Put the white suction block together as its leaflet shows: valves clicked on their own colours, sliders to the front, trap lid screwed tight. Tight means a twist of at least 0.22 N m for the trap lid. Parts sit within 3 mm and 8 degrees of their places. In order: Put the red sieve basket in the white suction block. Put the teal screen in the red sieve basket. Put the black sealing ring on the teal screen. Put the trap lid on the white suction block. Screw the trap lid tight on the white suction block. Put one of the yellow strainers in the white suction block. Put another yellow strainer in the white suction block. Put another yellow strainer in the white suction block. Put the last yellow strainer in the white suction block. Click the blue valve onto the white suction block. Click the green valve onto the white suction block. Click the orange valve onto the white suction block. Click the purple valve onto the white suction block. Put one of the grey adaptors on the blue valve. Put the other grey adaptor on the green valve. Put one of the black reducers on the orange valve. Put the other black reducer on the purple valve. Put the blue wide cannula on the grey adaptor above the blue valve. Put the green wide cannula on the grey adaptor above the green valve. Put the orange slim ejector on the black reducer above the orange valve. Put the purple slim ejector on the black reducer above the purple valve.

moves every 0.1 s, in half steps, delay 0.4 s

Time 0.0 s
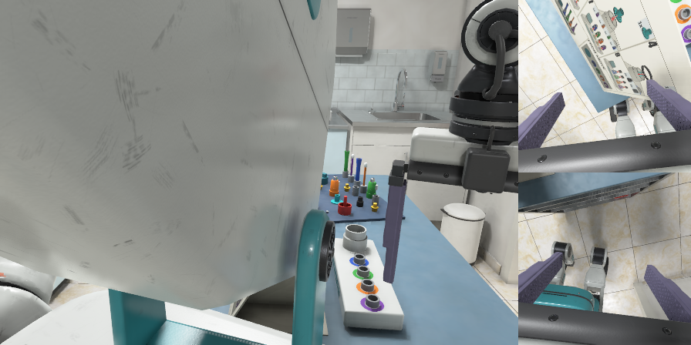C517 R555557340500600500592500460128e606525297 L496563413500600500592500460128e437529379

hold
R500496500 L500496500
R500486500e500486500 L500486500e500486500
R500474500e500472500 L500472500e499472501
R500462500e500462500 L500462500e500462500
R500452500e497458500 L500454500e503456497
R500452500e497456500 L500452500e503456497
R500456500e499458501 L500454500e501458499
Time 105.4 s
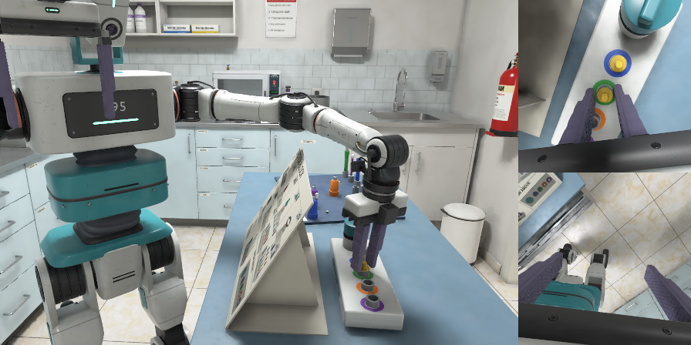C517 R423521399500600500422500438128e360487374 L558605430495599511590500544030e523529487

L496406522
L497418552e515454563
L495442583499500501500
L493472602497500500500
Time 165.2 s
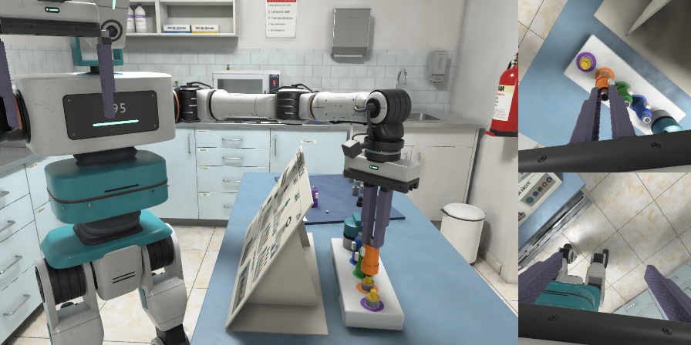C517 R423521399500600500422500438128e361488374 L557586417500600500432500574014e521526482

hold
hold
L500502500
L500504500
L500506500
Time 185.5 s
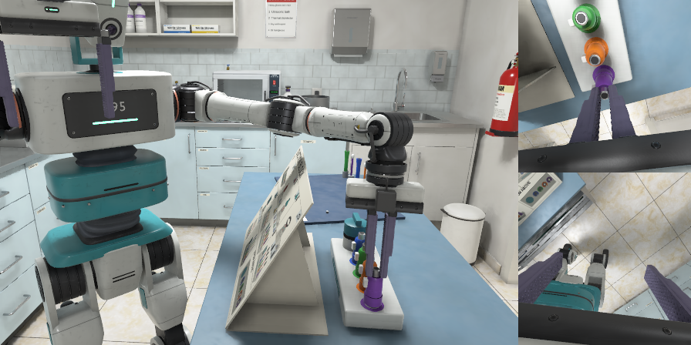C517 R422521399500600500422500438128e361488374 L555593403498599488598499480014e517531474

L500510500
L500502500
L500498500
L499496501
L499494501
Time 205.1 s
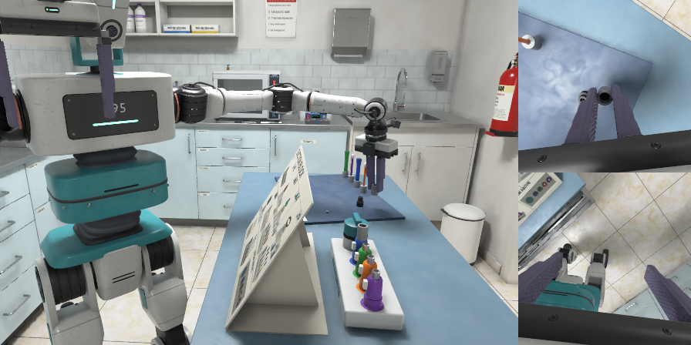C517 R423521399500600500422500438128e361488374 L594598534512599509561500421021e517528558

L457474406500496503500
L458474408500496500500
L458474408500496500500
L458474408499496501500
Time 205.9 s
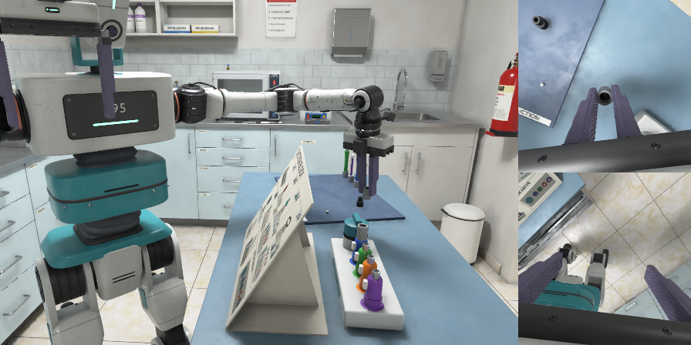C517 R423521399500600500422500438128e361488374 L575586494511599509566500425021e523529546

L467474405
L468474404499496501500
L473472403
L478476400499496499500e499476405
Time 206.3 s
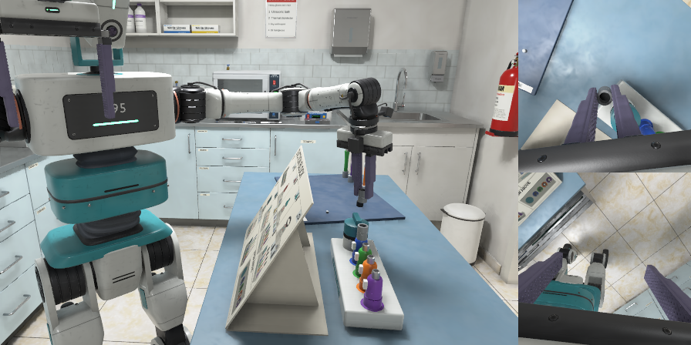C517 R423521399500600500422500438128e361488374 L566580473511599510568499427021e528528531

L485480402e492468406
L492490412499498499500
L499502425499496499500
L499518446
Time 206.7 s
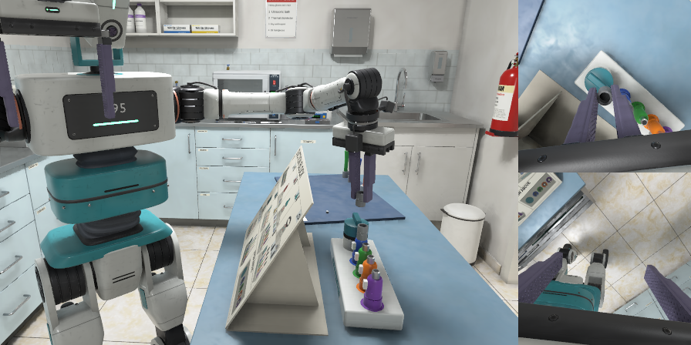C517 R423521399500600500422500438128e361488374 L560574452510599510570500429021e529525511

L499530466
L501536483
L500540492
L500540497
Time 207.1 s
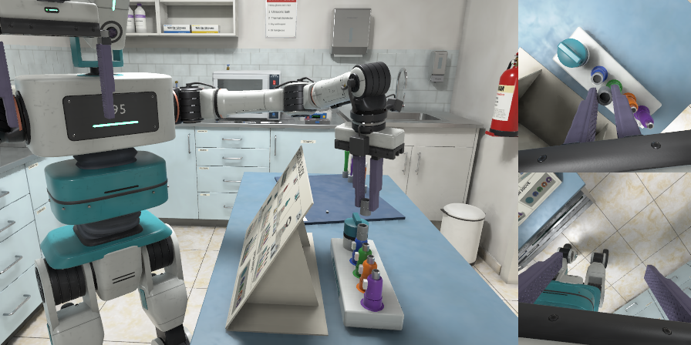C517 R423521399500600500422500438128e361488374 L558573433510599510572500431021e526522494

L500536500
L500520500
hold
hold
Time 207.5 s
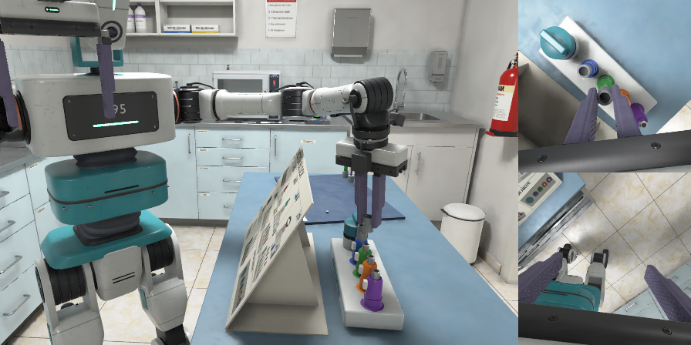C517 R423521399500600500422500438128e361488374 L558581430511599510572499431021e525526493

L500502500
L497506500
L497508500
L500508500
L501506501
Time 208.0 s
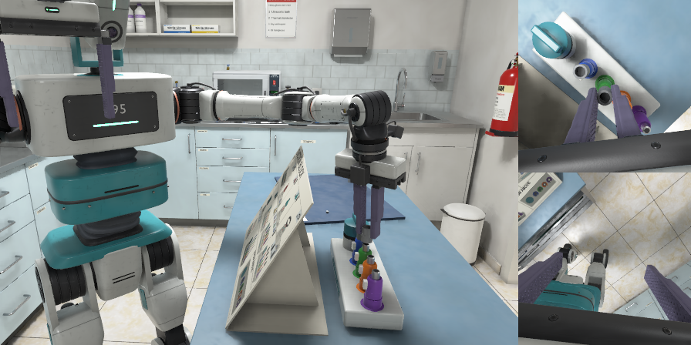C517 R423521399500600500422500438128e361488374 L558585430511599510572499431021e526527493

L500506500
L500506500
hold
L500502500
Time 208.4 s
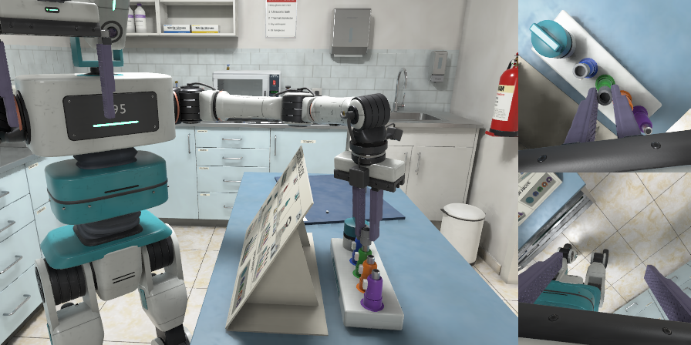C517 R423521399500600500422500438128e361488374 L558587430511599510572499431021e526528494

hold
hold
L500506500
L500512500
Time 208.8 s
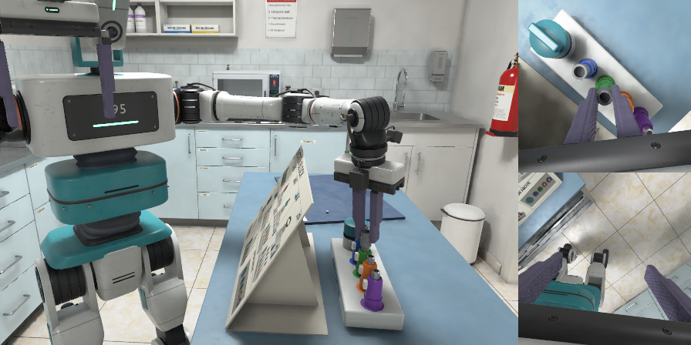C517 R423521399500600500422500438128e361488374 L558588430511599510572499431021e526528494

L501516501
L501514501
L500508500
hold
hold
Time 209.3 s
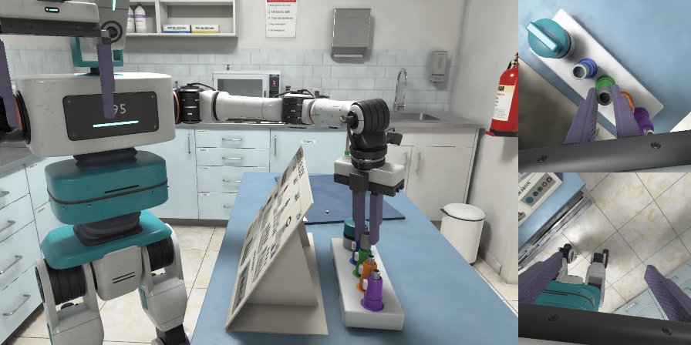C517 R423521399500600500422500438128e361488374 L558589430511599510572499431021e526529494

L500506500500500500515
L500506500500500500510
hold
hold
L500484500
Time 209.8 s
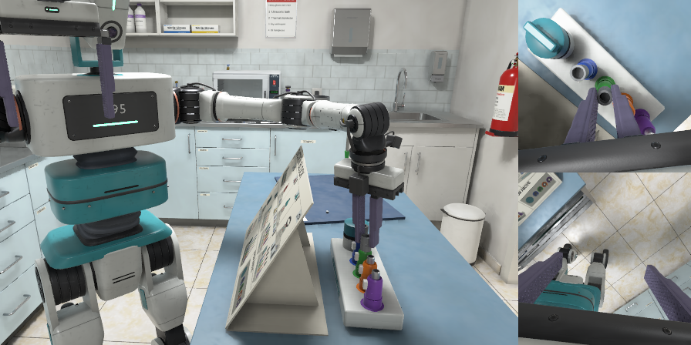C517 R422521399500600500422500438128e361488374 L558590430511599510572499431021e526529494

L500460500
L500438511500496500500
L499424534500488500500
L496436564503480500503
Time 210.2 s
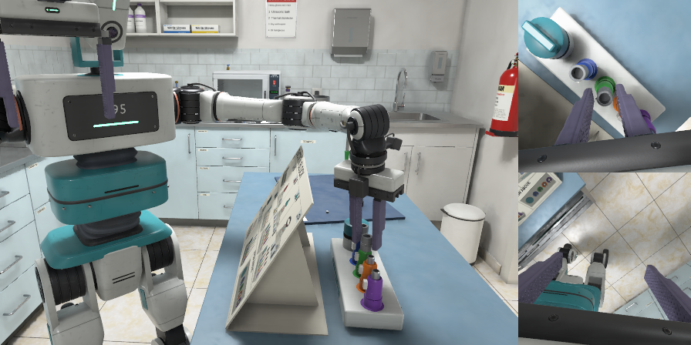C517 R423521399500600500422500438128e361488374 L558591430511599510572499431031e526529494

L494466590503472500500e515482576
L494494606503466500500e513490597
L494512612503464500500e507500599
L491518611503464500500
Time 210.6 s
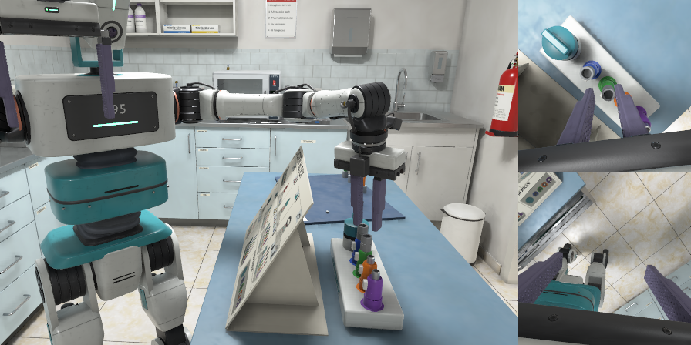C517 R423521399500600500422500438128e361488374 L558577435511599510576499435031e527524500

L490518610503464500500
L490518610504464502500
L487518610504464502500
L487518610504464502500
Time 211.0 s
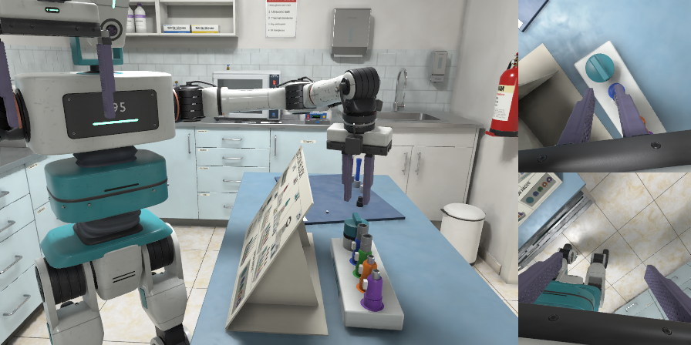C517 R423521399500600500422500438128e361488374 L557576458508599514590499456031e529523522

L487516610503464500500
L486516608503464500500
L484518607503464503500
L483518605503464503500
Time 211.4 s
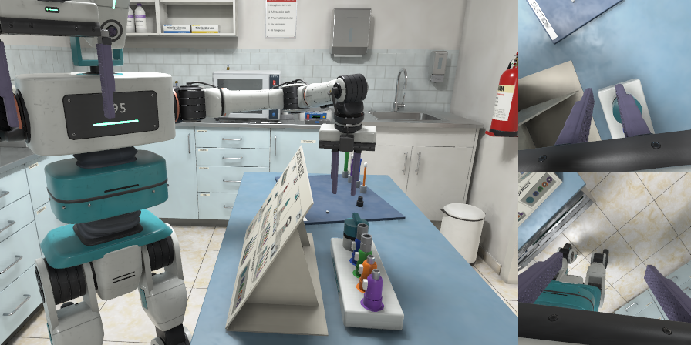C517 R423521399500600500422500438128e361488374 L554580482504598518598499482034e525526542

L483516605504466502500
L482514607504466502500
L479516607504464502500
L477516605503464500500
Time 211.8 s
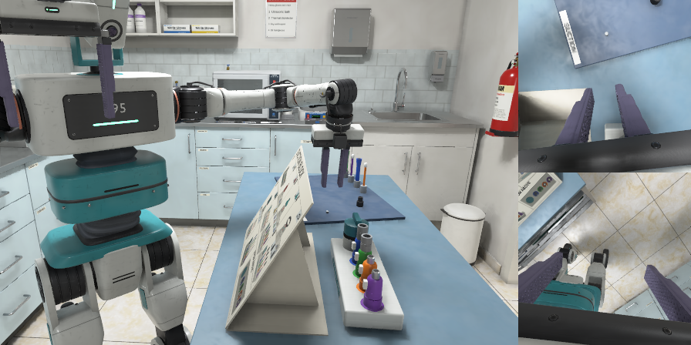C517 R423521399500600500422500438128e361488374 L551583506498598520600500510034e515527560

L476516604501466501500
L473518604503466503500
L470516604503464503500e438480541
L470516604504464502500
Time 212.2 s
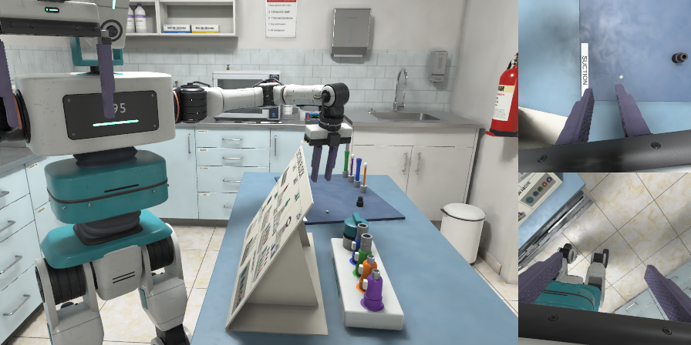C517 R423521399500600500422500438128e361488374 L546587529493598521593499536034e502526575

L469516602504466502500
L469516602501466501500
L468516601501466501500e442498523
L466516602501466501500
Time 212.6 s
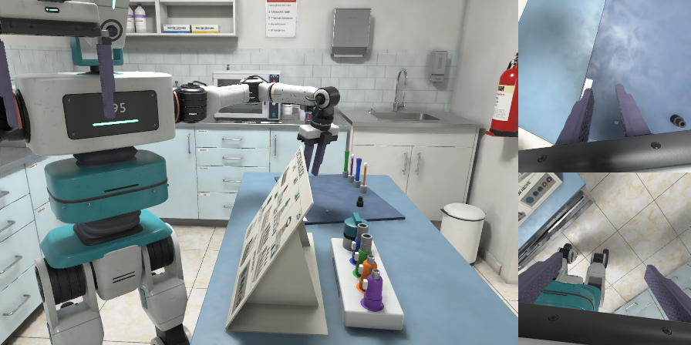C517 R423521399500600500422500438128e360487374 L540590552486597519580500560034e487522585

L468516601501466501500
L471518589503468503500
L476520574503474503500e479506506
L484524553503482500500
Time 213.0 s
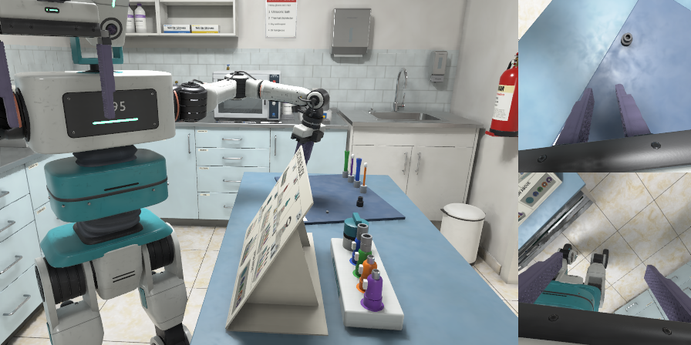C517 R422521399500600500422500438128e361488374 L533594575480597515562500579034e475521590

L490530531503490500500
L495524515
L500512506500498500500
hold
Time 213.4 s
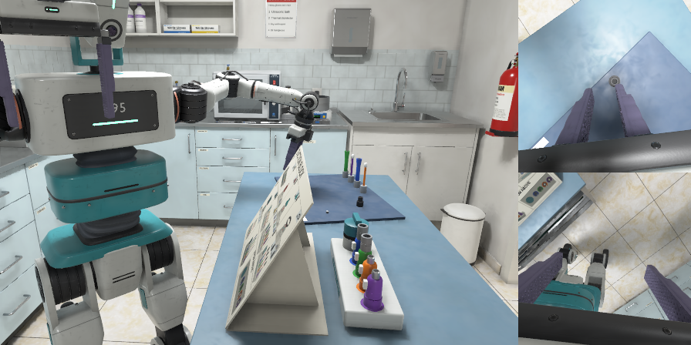C517 R423521399500600500422500438128e361488374 L527598593475596511543501590034e469521591

hold
L500514500
L500530500
L500534500
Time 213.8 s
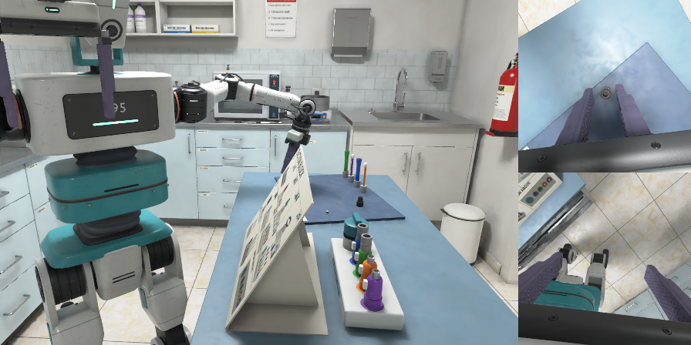C517 R423521399500600500422500438128e361488374 L526603596474596510540500592034e470522591

L500530500
L500522500e500510500
L500512500e496510501
L500506500
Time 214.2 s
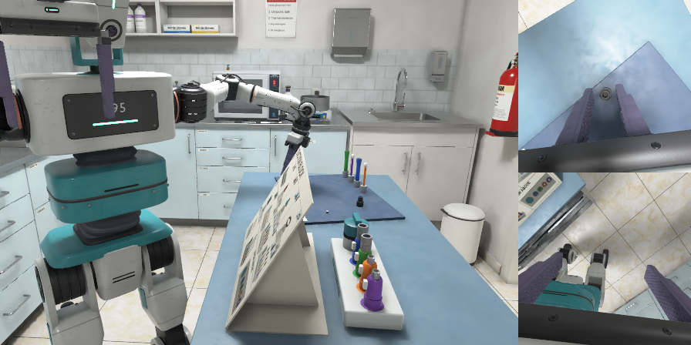C517 R423521399500600500422500438128e361488374 L526607596474596511540500592034e470523591

hold
hold
L500500500500500500466
hold
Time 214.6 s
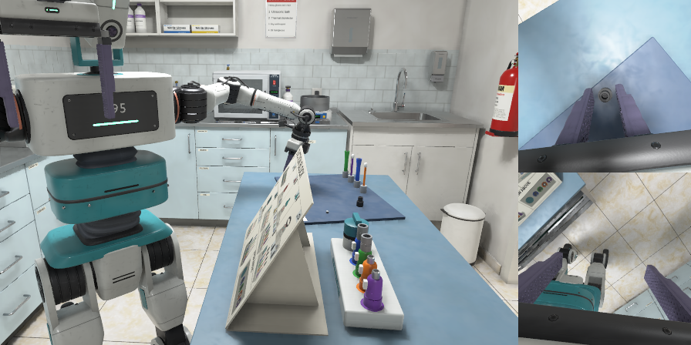C517 R423521399500600500422500438128e361488374 L526611596474596511540500592034e471525591

hold
hold
hold
hold
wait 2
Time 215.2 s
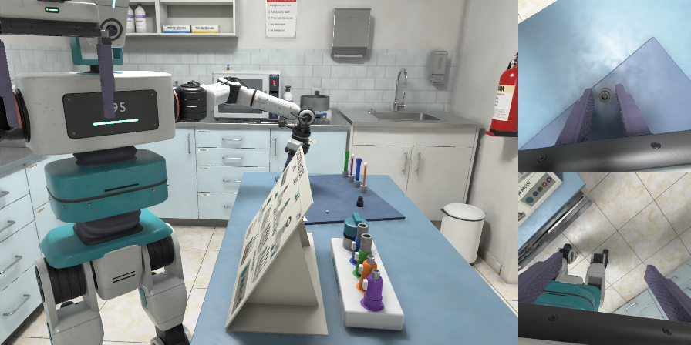C517 R423521399500600500422500438128e361488374 L526611596474596511540500592031e471525591

L500496500
L500482500
L500468500
L499466501
L500472500
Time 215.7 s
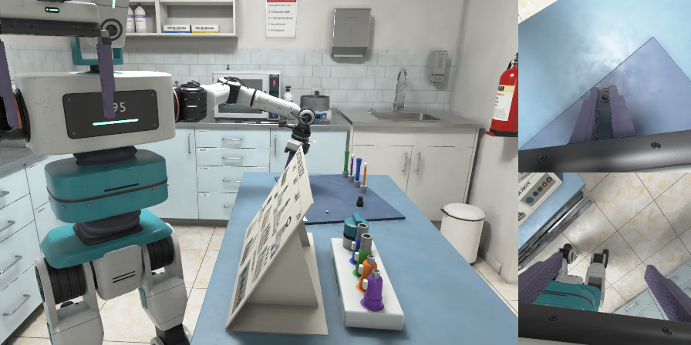C517 R423521399500600500422500438128e361488374 L526611596474596511540500592015e471525591

L501484499
hold
L500500500
hold
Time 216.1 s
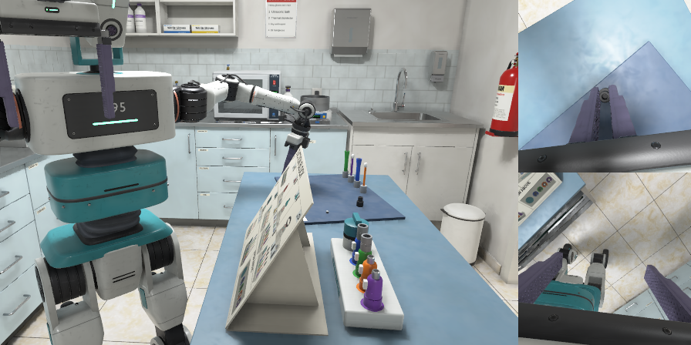C517 R422521399500600500422500438128e361488374 L526604596475596511540500592015e470522591

L500498497
L506486483501496499500
L514476462500490500500e513500496
L525474436500484500500e526504493
L533476412500478500500e543506488
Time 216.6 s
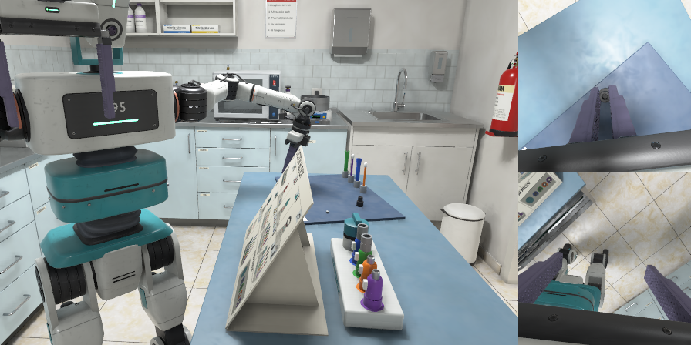C517 R423521399500600500422500438128e361488374 L526603596474596511540500592015e470522591

L535478399499474501500e550506484
L534480398499472501500e555504479
L530482396500472500500e549504479
L527480396500474500500e548508478
